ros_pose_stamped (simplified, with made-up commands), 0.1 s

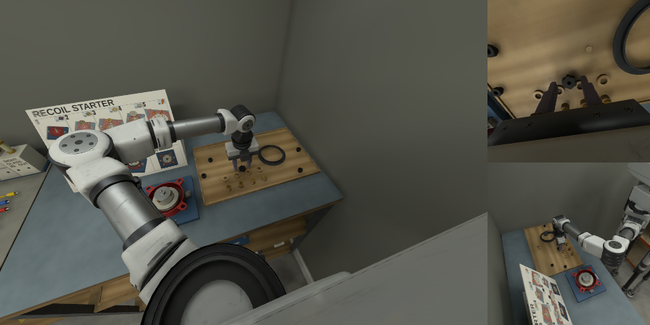R 656 -158 41, 2 0 -100, -4 -100 0, 44. Base. Camera 243 -25 571, 61 -21 -76, -32 -95 0
pose: {position: {x: 0.6564, y: -0.1579, z: 0.0409}, orientation: {x: 1.000, y: -0.019, z: 0.009, w: 0.001}}
gripper: {position: 0.0438}
base: {forward: 0.0000, left: 0.0000, turn_left: 0.000}

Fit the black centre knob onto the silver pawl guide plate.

pose: {position: {x: 0.6551, y: -0.1585, z: 0.0329}, orientation: {x: 1.000, y: -0.019, z: 0.010, w: 0.001}}
base: {forward: 0.0001, left: 0.0000, turn_left: 0.000}
